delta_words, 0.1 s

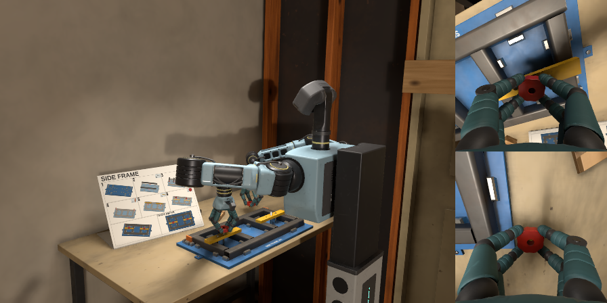R 120 627 1905, -1 100 0, -72 -1 69, 20, tips 19 -19 129, 19 18 130, -19 17 130, -19 -19 130. L -10 599 1505, 0 100 -1, -91 0 -41, 20, tips 19 19 130, 19 -17 130, -19 -17 130, -19 19 130. Base. Camera 1531, 0 19 98, 100 -1 0

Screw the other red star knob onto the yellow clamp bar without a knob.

R right 17 up 28 near 45 ccw 7 close 15t499521491i500467481m500467481r500534481 L down 1 tipaway 0 close 15t499479491i503534480m503533481r503465479 B500500500
